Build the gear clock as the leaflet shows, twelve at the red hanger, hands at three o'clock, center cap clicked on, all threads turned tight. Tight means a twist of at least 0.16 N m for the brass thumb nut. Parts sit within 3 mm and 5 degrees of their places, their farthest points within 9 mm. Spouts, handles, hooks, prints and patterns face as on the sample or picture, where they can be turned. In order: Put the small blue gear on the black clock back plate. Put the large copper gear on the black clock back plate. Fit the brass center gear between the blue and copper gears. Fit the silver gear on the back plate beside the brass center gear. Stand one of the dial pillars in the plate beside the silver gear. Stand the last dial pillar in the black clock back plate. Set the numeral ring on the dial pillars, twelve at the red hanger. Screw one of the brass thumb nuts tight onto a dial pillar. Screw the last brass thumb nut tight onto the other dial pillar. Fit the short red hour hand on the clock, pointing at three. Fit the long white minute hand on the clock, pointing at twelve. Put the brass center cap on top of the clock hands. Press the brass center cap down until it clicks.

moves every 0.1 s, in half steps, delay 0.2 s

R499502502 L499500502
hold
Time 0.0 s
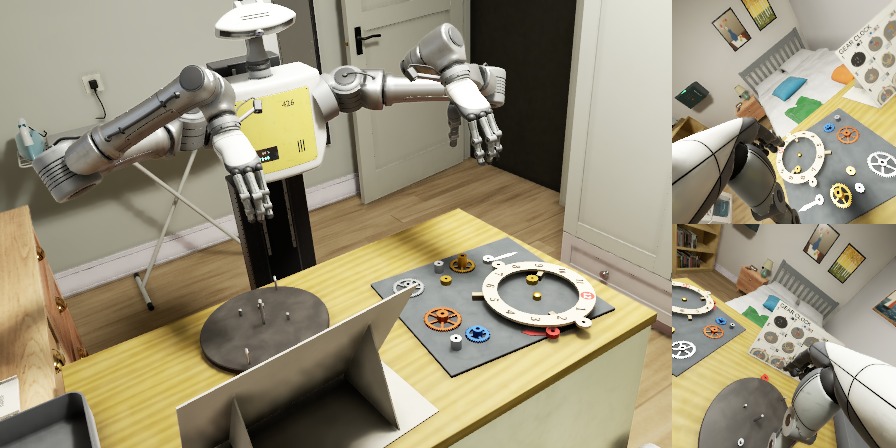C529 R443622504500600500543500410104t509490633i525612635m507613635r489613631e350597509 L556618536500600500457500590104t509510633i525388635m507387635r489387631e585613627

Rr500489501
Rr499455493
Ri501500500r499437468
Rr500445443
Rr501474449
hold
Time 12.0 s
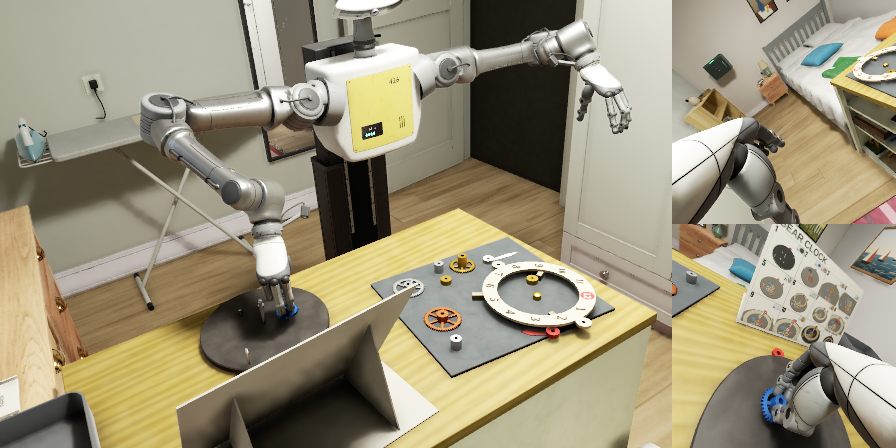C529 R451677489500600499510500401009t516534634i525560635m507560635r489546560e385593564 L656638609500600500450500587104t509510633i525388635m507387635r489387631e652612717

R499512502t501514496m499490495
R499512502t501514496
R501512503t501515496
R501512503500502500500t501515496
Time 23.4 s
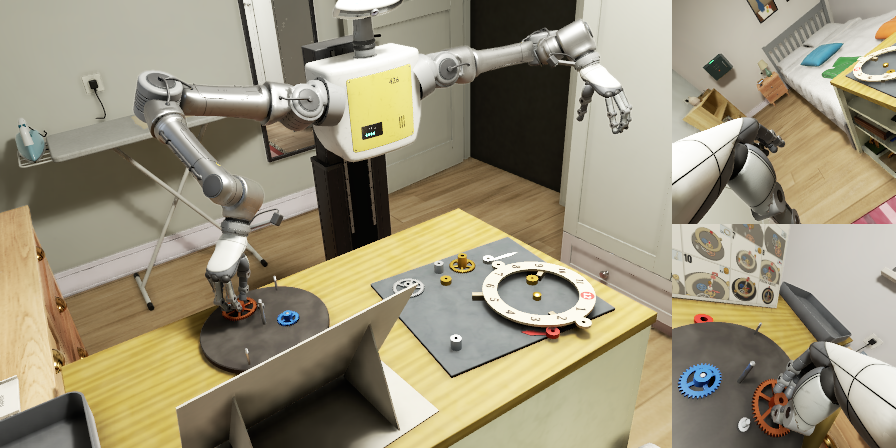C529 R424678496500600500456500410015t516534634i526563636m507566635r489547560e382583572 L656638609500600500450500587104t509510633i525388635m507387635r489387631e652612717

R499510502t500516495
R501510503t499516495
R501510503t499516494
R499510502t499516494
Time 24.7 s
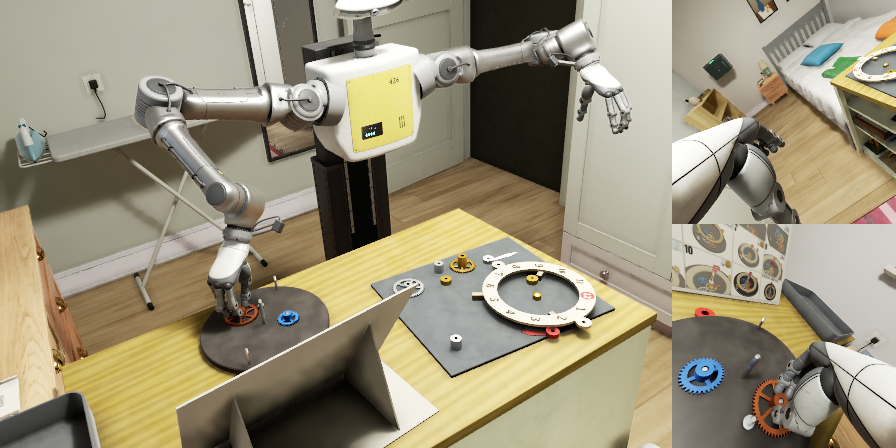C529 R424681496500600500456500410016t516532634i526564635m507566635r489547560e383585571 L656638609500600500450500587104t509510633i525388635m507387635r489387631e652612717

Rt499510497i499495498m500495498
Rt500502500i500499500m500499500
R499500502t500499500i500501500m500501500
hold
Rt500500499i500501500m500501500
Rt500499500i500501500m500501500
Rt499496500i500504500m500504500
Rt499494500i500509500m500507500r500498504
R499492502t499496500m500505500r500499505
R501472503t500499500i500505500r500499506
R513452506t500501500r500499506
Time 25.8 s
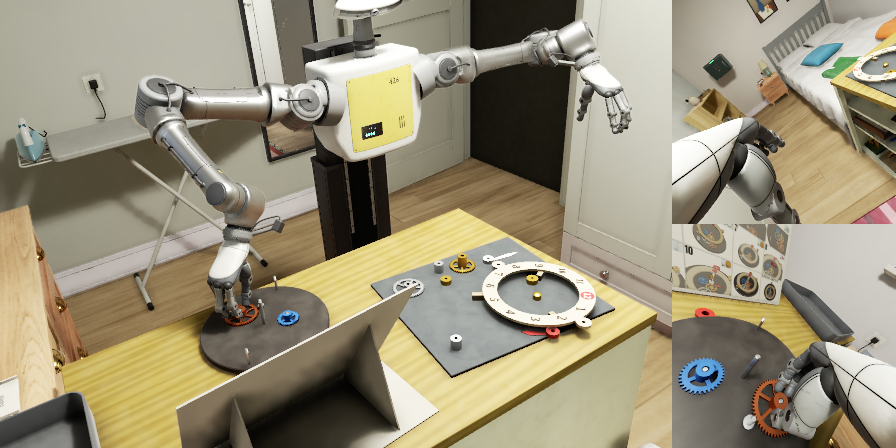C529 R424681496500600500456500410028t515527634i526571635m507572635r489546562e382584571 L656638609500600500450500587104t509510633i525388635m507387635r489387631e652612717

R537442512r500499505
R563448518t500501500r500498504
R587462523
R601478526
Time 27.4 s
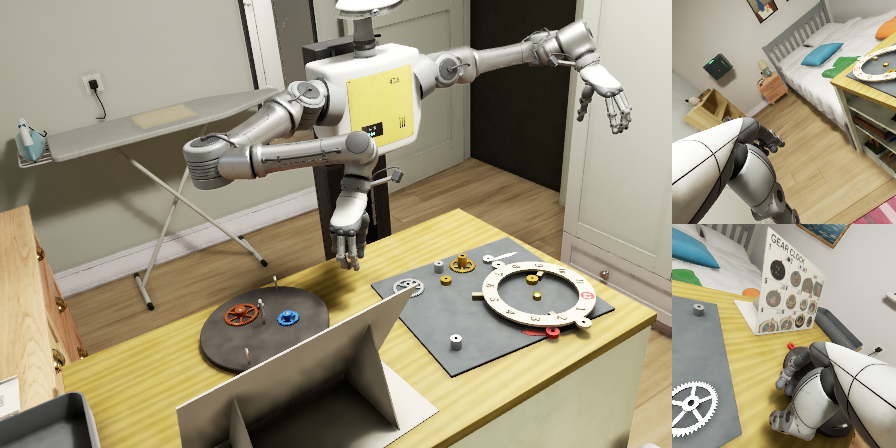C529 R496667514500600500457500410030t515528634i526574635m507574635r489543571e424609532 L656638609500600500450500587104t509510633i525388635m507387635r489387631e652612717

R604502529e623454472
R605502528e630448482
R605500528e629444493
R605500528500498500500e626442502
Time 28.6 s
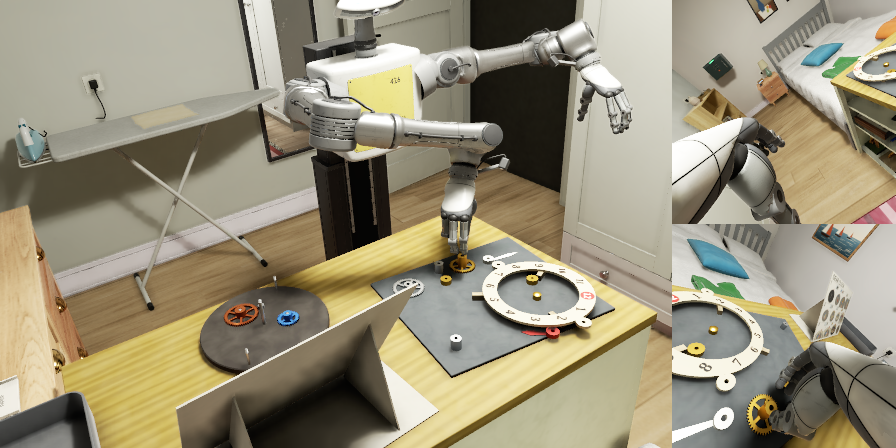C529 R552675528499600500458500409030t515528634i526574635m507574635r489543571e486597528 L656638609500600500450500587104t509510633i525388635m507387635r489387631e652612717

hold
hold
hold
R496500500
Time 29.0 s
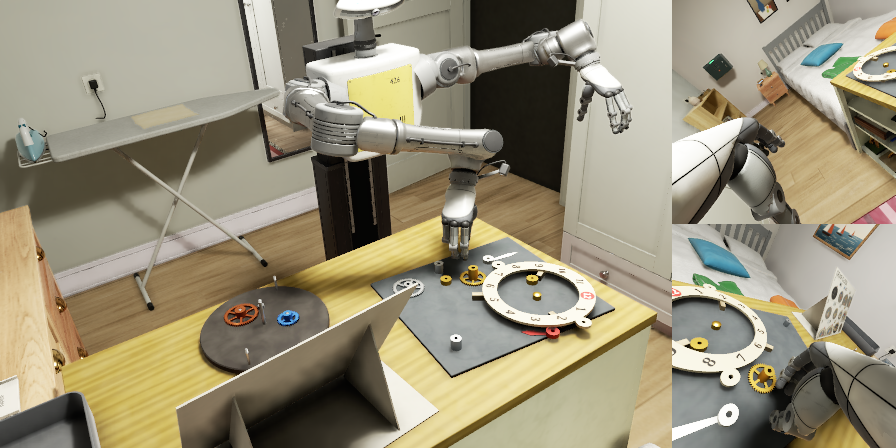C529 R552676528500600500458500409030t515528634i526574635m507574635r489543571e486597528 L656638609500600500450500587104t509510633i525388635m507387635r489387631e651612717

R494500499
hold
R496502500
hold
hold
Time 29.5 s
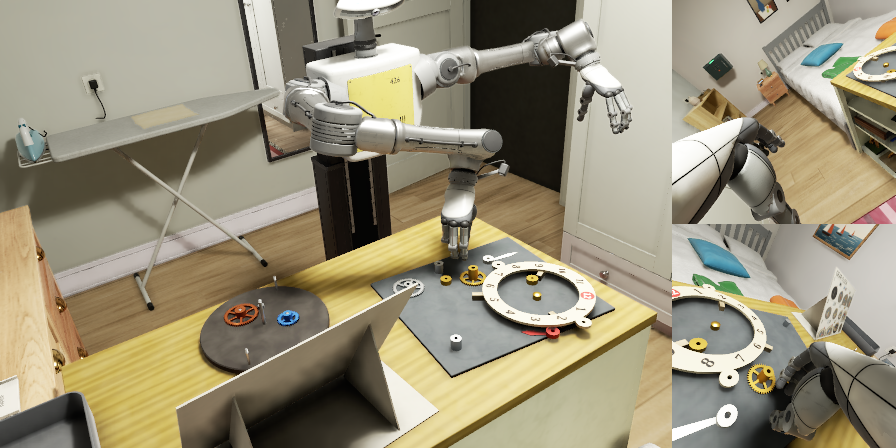C529 R552676528500600500458500409030t515528634i526574635m507574635r489543571e486597528 L656638609500600500450500587104t509510633i525388635m507387635r489387631e652612717

R499482497
R500466491501500498500
R505464471
R507478454
R512496445
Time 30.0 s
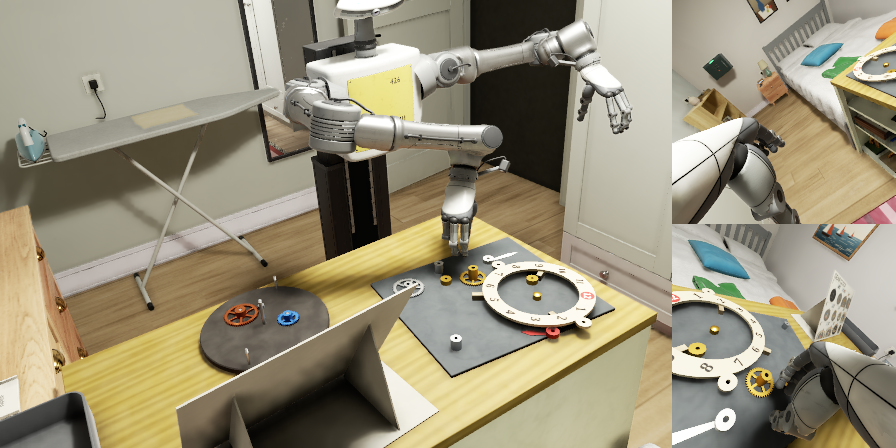C529 R552672527500600500458501409030t515528634i526574635m507574635r489543571e484594528 L656638609500600500450500587104t509510633i525388635m507387635r489387631e652612717

R512516450
R507528468
R500532487498498499500
R498522499
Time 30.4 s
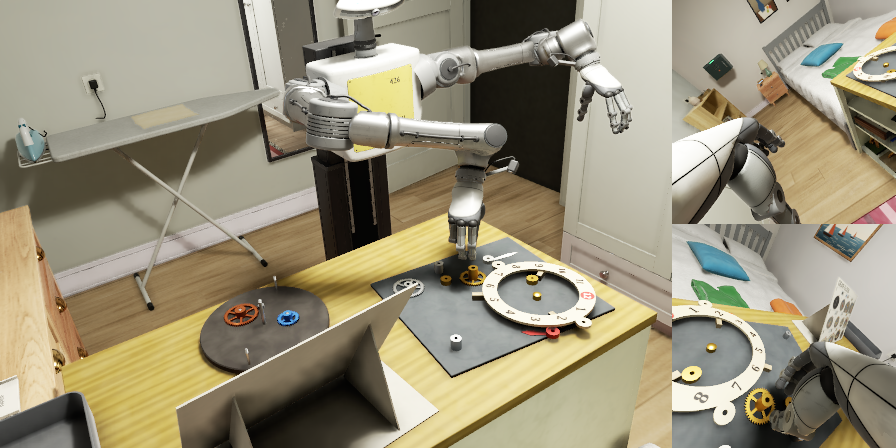C529 R555672516500600501458501409030t515528634i526574635m507574635r489543571e485595528 L656638609500600500450500587104t509510633i525388635m507387635r489387631e652612717

hold
R497500501
hold
R497504501t500501500i500498500m500498500
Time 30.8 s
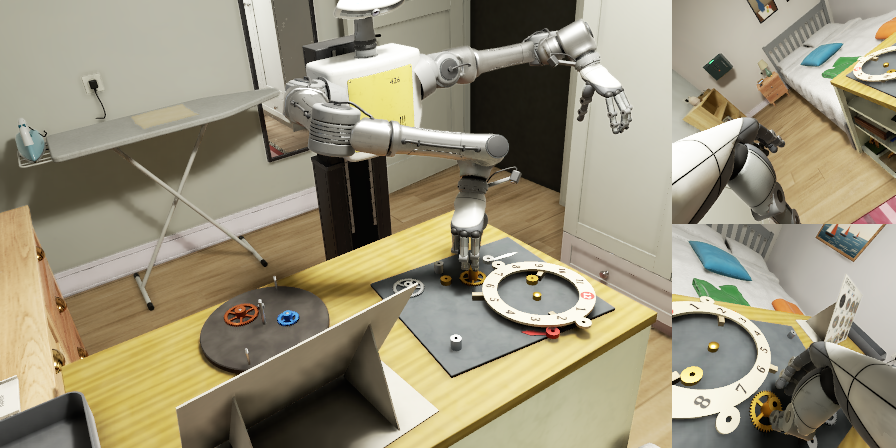C529 R555675515500600500459500409030t515528634i526574635m507574635r489543571e485597528 L656638609500600500450500587104t509510633i525388635m507387635r489387631e651612717

R497520501t501504500i500495500m500495500
R497536501i500495500m500495500
R498534499t501504500i500495500m500495500
R498522499t501504500i500495500m500495500
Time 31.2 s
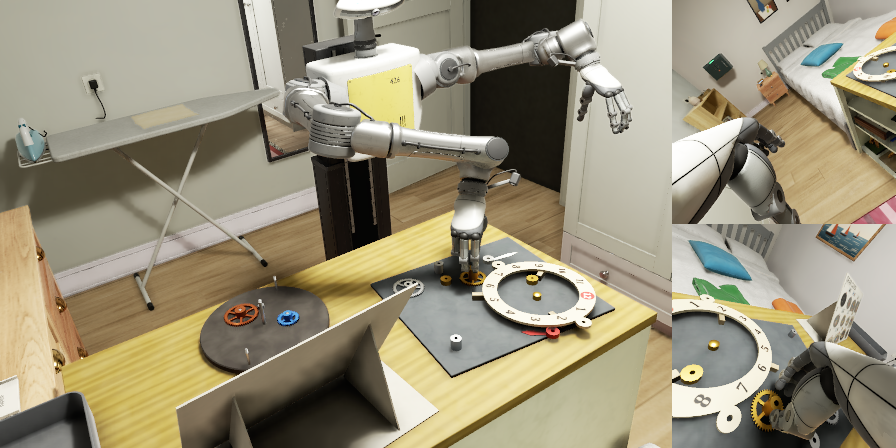C529 R555679515500600500459500409023t515531634i526570636m507570635r489543571e485599528 L656638609500600500450500587104t509510633i525388635m507387635r489387631e651612717

R497510501i500495500m500495500
Rt500499500i500494500m500494500
Ri500494500m500499500
Ri500494500
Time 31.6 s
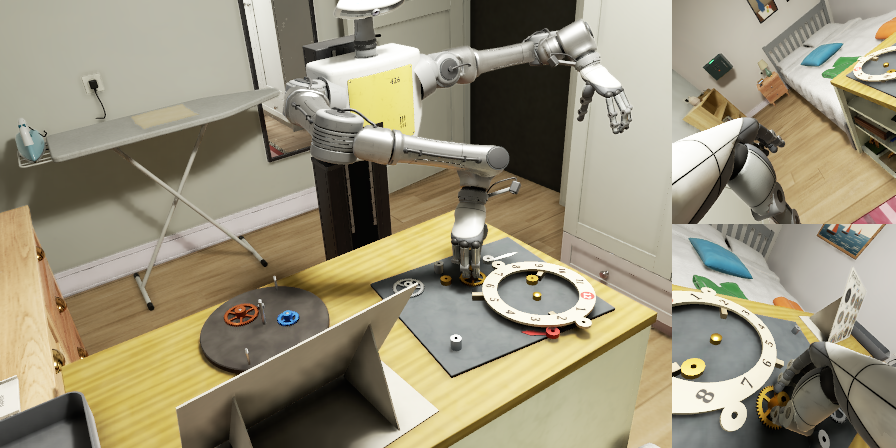C529 R555682515500600500459500409015t516533634i526564636m507565636r489543571e486601528 L656638609500600500450500587104t509510633i525388635m507387635r489387631e651612717

Ri500494500
R497502501t500505499i499498499m500496499
Rt501510498i499497498m500494498r500501498
Rt501510498r500500497
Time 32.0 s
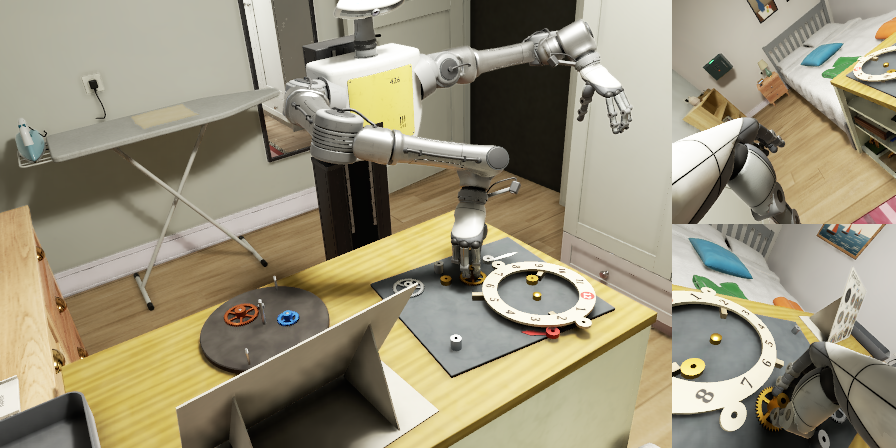C529 R555682515500600500459500409015t515530634i526559636m507564636r489543571e486601528 L656638609500600500450500587104t509510633i525388635m507387635r489387631e651612717

R497498501t501510498r500500497
R496476500t501511497i499495498m499495498r500500497
R489452499500502500500t501512497m499494497r500500497
R471432495500506500500t501513497i498494498m499493497r500500497
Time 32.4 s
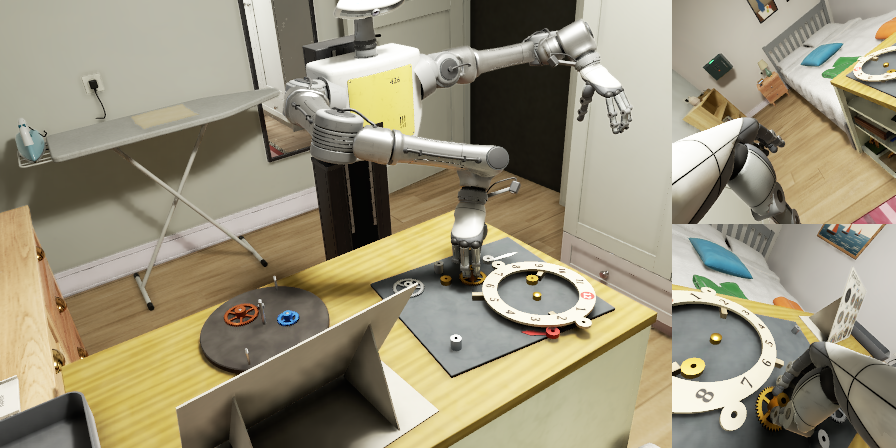C529 R555680515500600500459500409013t516532634i526560635m507563636r489543568e485600528 L656638609500600500450500587104t509510633i525388635m507387635r489387631e651612717

R452422489500510500500t501512497r500501497
R428426484500514500500t501514496i498493498m500492497r500501497
R410442480502518501500t501516495i498492497m500492496r500501497
R398458476502518501500t501517495m500491496r500501497
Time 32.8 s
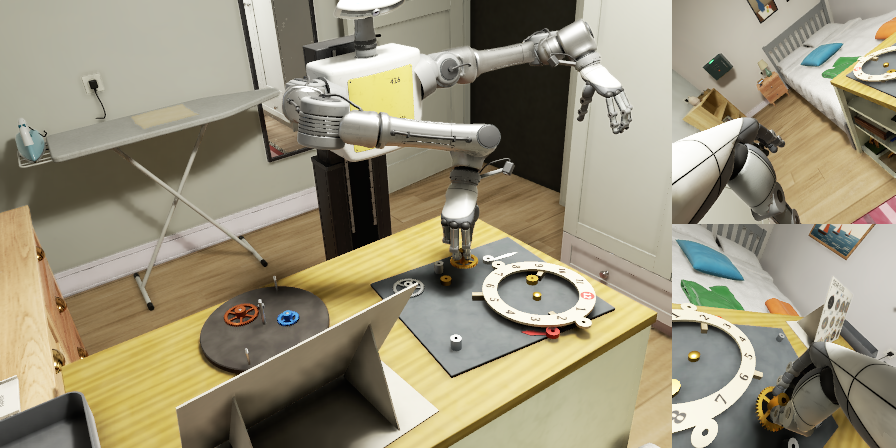C529 R546665513501600500453500412012t516533634i526560636m507563636r489544564e476590527 L656638609500600500450500587104t509510633i525388635m507387635r489387631e651612717

R394470476499518502500t501516495m499491496
R391478477499520502500t501516495r500501499
R391484477502520501500t501516495r500501499
R389490476502520501500t501516495
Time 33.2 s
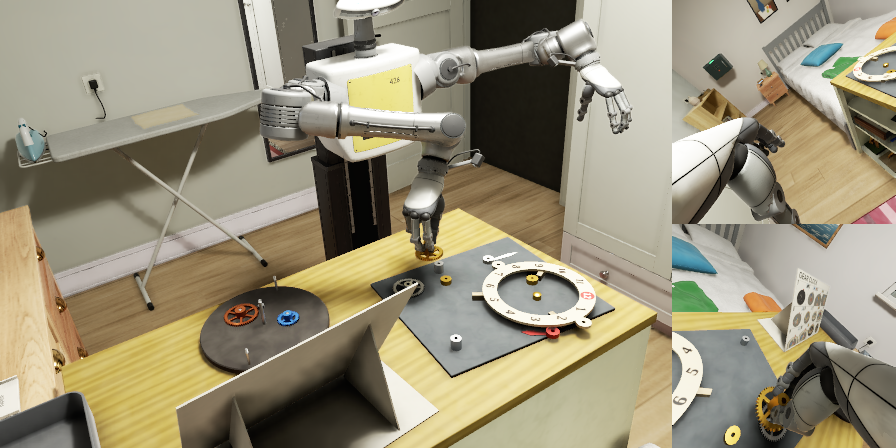C529 R525657508500600500441500419012t516533634i525559635m507563636r489545561e456585527 L656638609500600500450500587104t509510633i525388635m507387635r489387631e651612717

R389494476499520502500t501516495
R389496476499520502500t501516495
R390498474502518501500t500516495
R390500474502518501500t500516495
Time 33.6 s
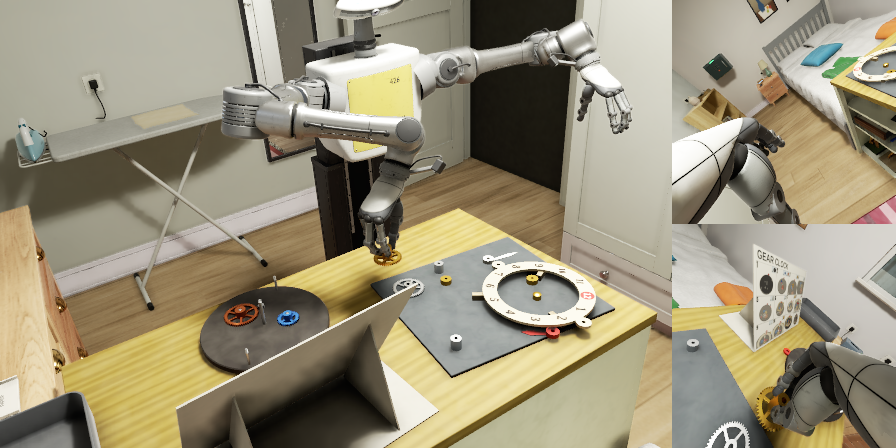C529 R502656503500600500430500428012t516533634i525560635m507563636r489546560e437583531 L656638609500600500450500587104t509510633i525388635m507387635r489387631e651612717

R391502477499520502500t500516495
R391500477499520502500t500516495
R391500477500520500500t500516495
R391500477500520500500t500516495
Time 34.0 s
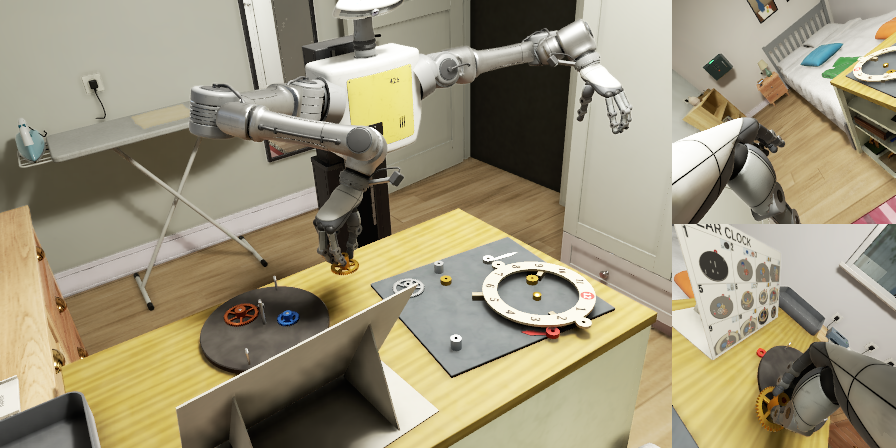C529 R476656496500600501420500440012t516533634i525560635m507563636r489546560e420583537 L656638609500600500450500587104t509510633i525388635m507387635r489387631e651612717

R391500477499518502500t500516495e443492539
R392502475499518502500t500516495e446488540
R395506477500518500500t500516495
R404516481500514500500t500516495
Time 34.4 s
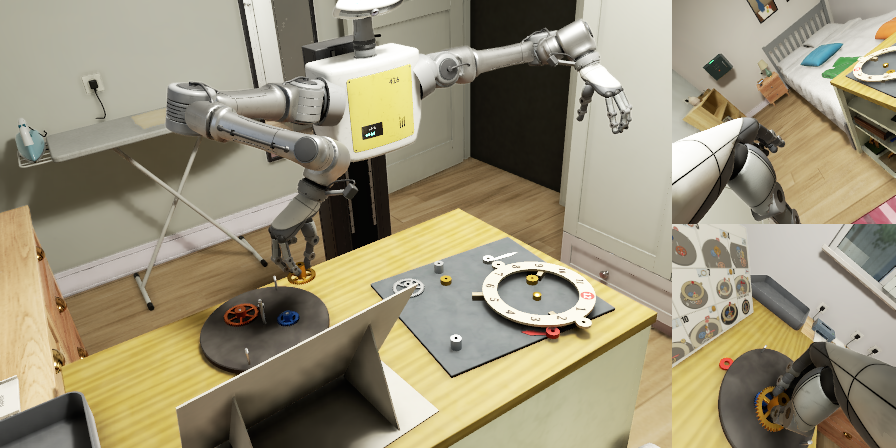C529 R455656492500600501413500450012t516533634i525560635m507563636r489546560e406582546 L656638609500600500450500587104t509510633i525388635m507387635r489387631e651612717

R419526484499510502500t499516495
R447534489t499516495i499493497
R475536496t499516495
R491522500t499516495
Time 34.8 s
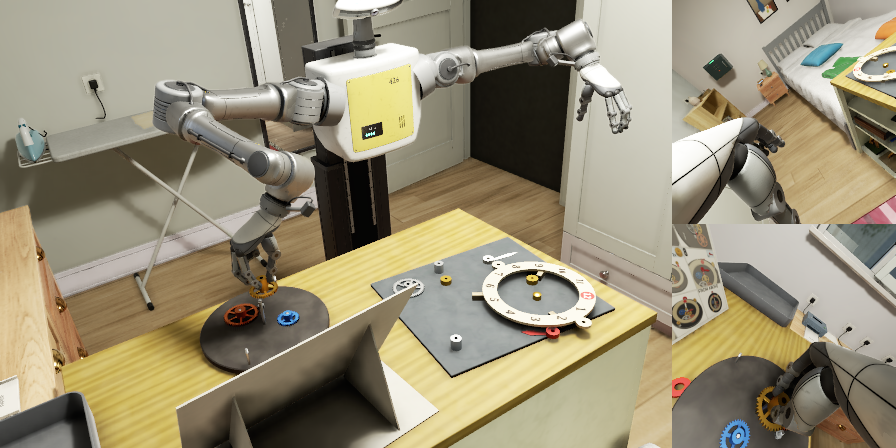C529 R439661488500600501410500457012t516533634i525560635m507563636r489546560e399583551 L656638609500600500450500587104t509510633i525388635m507387635r489387631e652612717

R499508502t499516495
Rt499516495
Rt499516495
Rt499516495
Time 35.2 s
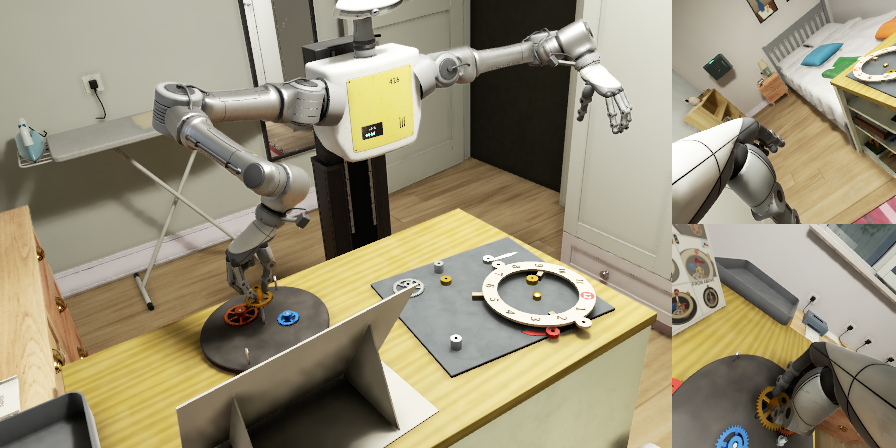C529 R438664488500600501410500457012t516533634i526559635m507563636r489546560e399584551 L656638609500600500450500587104t509510633i525388635m507387635r489387631e652612717

Rt499516495
Rt499516495
R503498504t499516495
Rt499516495
Rt498516495
Rt498516495
Rt498516495
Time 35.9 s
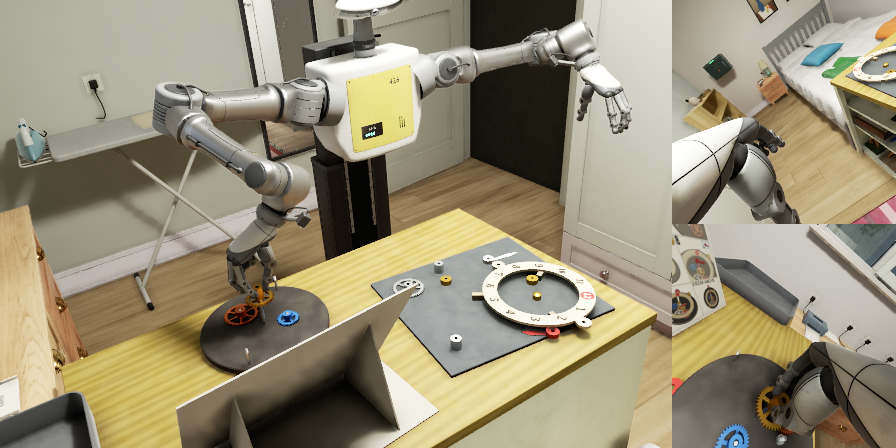C529 R438664488500600500410500457012t516533634i526559635m507563636r489546560e399584551 L656638609500600500450500587104t509510633i525388635m507387635r489387631e652612717

R498500499t498516495
R498502499499502497500t498516495
R498504499t498516495
R497508501t498516495
R499510502t498516495
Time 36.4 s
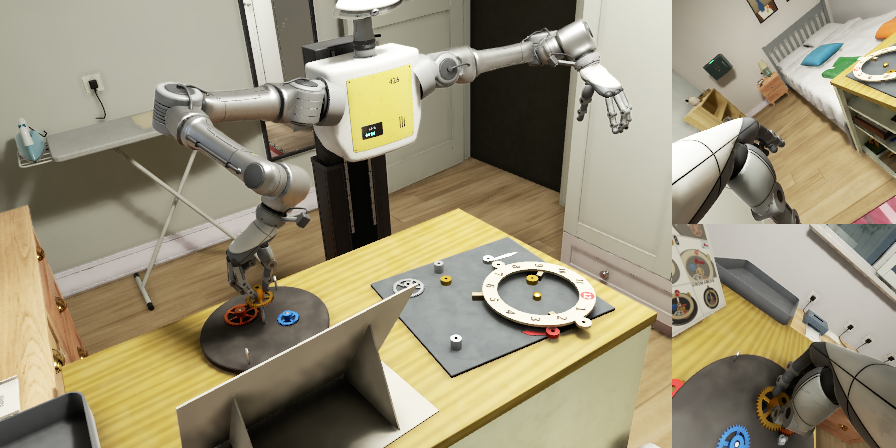C529 R438664487501600500409501458012t516533634i526559635m507563636r489546560e399584551 L656638609500600500450500587104t509510633i525388635m507387635r489387631e652612717

R499512502t498516495
R499512502t498516495
R501512503t498516495
R501512503t498516495
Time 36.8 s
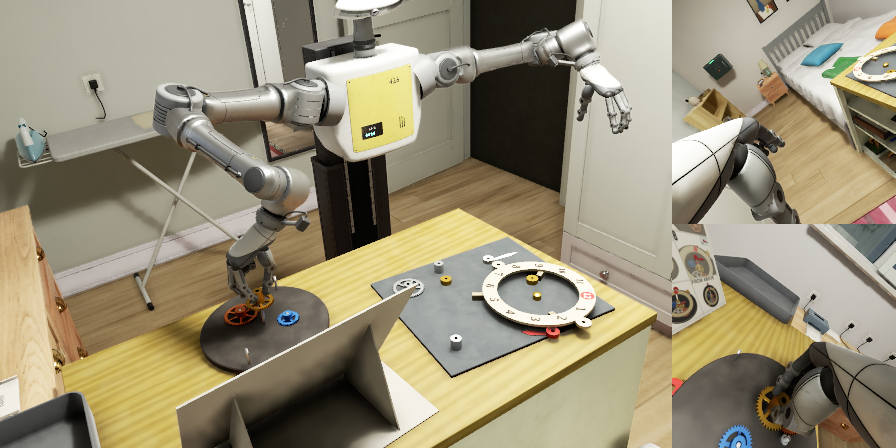C529 R438666487501600500409501458012t516533634i526559635m507563636r489546560e399585551 L656638609500600500450500587104t509510633i525388635m507387635r489387631e652612717

R499512502t498516495
R499512502t498516495
R499512502t497516495
R499512502t497516495
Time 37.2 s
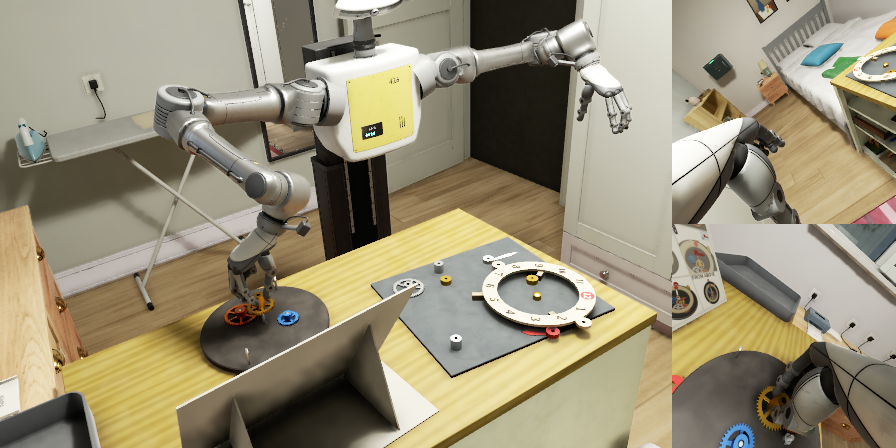C529 R438669487501600500409501458012t516533634i526559635m507563636r489546560e400586550 L656638609500600500450500587104t509510633i525388635m507387635r489387631e652612717

R499512502t497516495i498494498
R501512503t497516495
R501510503t497516495
R499510502t497516495
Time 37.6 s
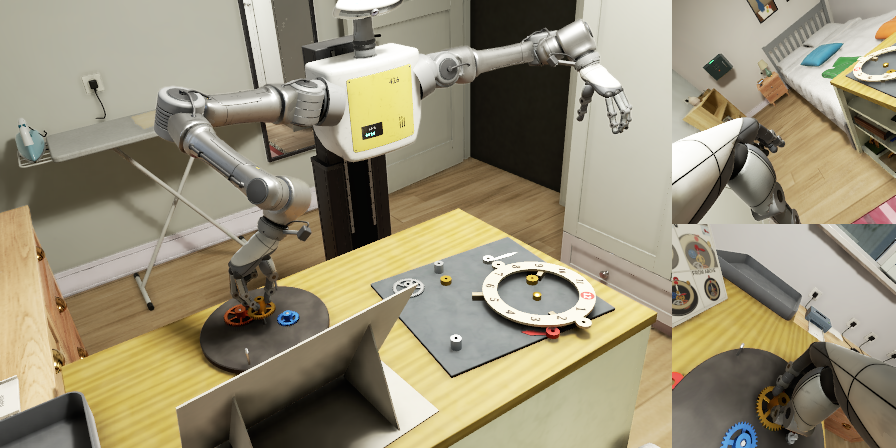C529 R438672487501600500409501458012t516533634i526560635m507563636r489546560e400587549 L656638609500600500450500587104t509510633i525388635m507387635r489387631e652612717

R499512502t497516495i499493497m500491495
R499512502t497516495
R499512502t497516495
R501512503t497516495i498494498
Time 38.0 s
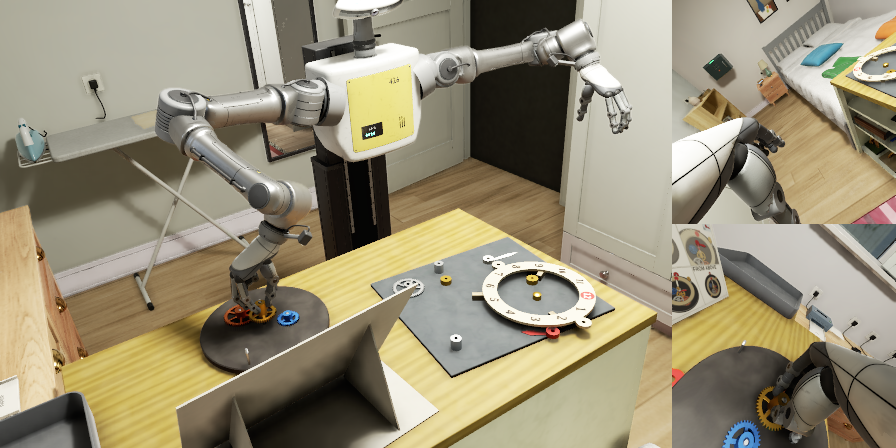C529 R438674487501600500409501458012t516533634i526560635m507563635r489546560e401588549 L656638609500600500450500587104t509510633i525388635m507387635r489387631e652612717

R501512503t497516495m499491496
R499512502t497516495
R499512502t497516495
R499512502t497516495
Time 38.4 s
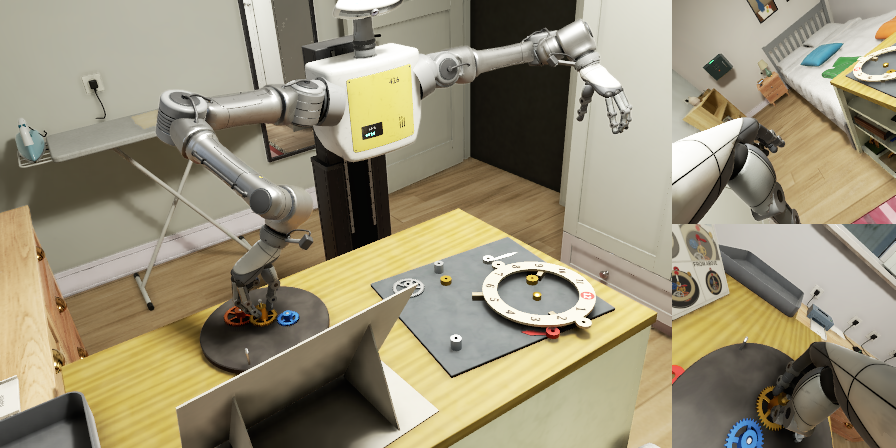C529 R438677487501600500409501458012t516533634i525560635m507563635r489546560e401589548 L656638609500600500450500587104t509510633i525388635m507387635r489387631e652612717

R499512502t496516495
R499512502t496516495
R499512502t496516495
R499508502t496516495
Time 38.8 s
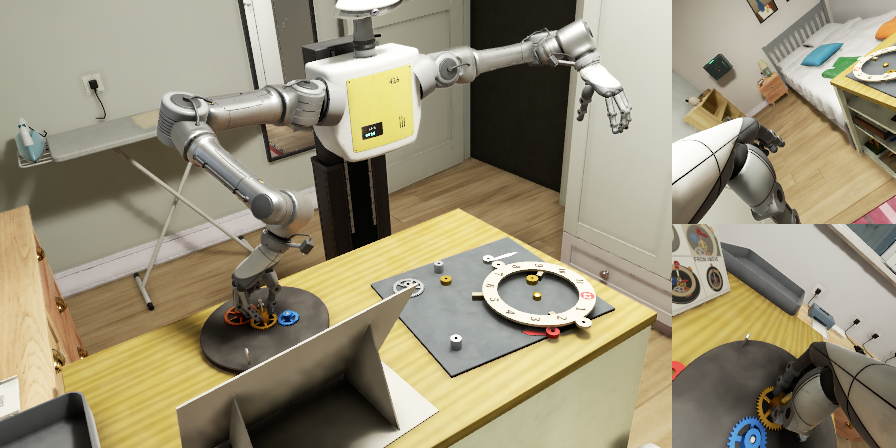C529 R438679487501600500409501458012t516533634i525560635m507563635r489546560e402590547 L656638609500600500450500587104t509510633i525388635m507387635r489387631e652612717

Rt496516495
R499500502t496516495
Rt496516495
Rt496516495
Rt496516495
Rt496516495
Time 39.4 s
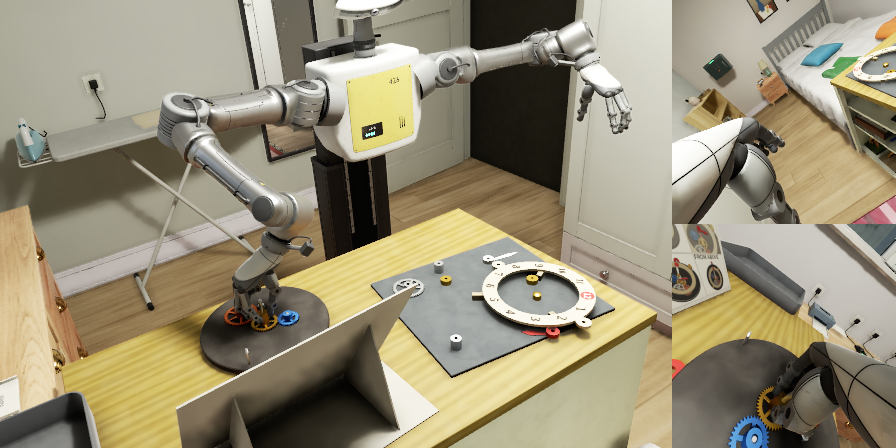C529 R438680487501600500409501458012t516533634i525560635m507563635r489546560e402590547 L656638609500600500450500587104t509510633i525388635m507387635r489387631e652612717

Rt496516495
Rt498508498i500497499m500495498
Rt500501500i500499500m500499500
R497500501t500499500i500501500m500501500
hold
Rt500500499i500501500m500501500
R499500502t500499500i500502500m500501500
